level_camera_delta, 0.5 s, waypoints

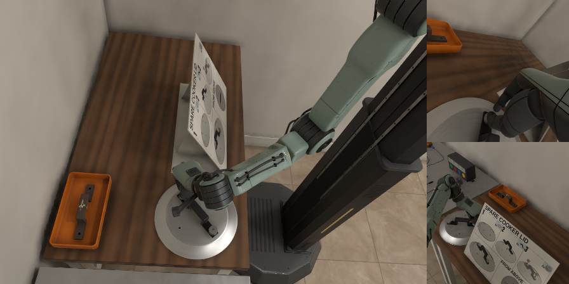R 26 934 427, 0 100 0, -44 0 90, 1, tips 21 43 149, 21 75 152, 8 52 90, -13 48 80. Base. Camera 1862, 11 83 55, 99 -13 0

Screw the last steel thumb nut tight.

R501501500500422501499t499500500i501495498r500500500 B500500500
